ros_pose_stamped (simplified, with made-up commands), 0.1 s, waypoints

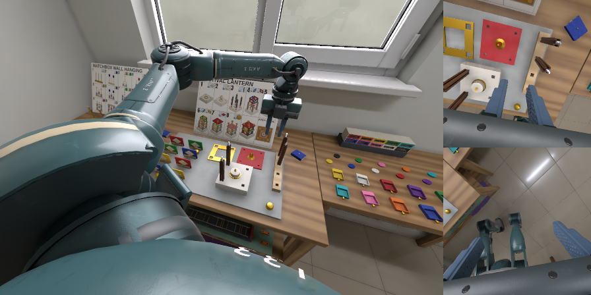R 361 -208 382, 0 0 -100, 0 -100 0, 110. L 517 276 199, -1 0 -100, 50 -87 0, 31. Base. Head 48 42. Camera 85 63 525, 49 56 -67, 75 -66 0
right_pose: {position: {x: 0.3609, y: -0.2079, z: 0.3822}, orientation: {x: 1.000, y: 0.000, z: 0.000, w: 0.000}}
right_gripper: {position: 0.1100}
left_pose: {position: {x: 0.5170, y: 0.2764, z: 0.1987}, orientation: {x: -0.966, y: -0.259, z: 0.003, w: 0.001}}
left_gripper: {position: 0.0306}
base: {forward: 0.0000, left: 0.0000, turn_left: 0.000}
head: {pan: 0.845, tilt: 0.732}

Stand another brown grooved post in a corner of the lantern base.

right_pose: {position: {x: 0.3608, y: -0.2080, z: 0.3814}, orientation: {x: 1.000, y: 0.000, z: 0.000, w: 0.000}}
left_pose: {position: {x: 0.5546, y: 0.2477, z: 0.1865}, orientation: {x: -0.967, y: -0.255, z: 0.003, w: -0.003}}
base: {forward: 0.0001, left: -0.0001, turn_left: 0.000}
head: {pan: 0.838, tilt: 0.732}
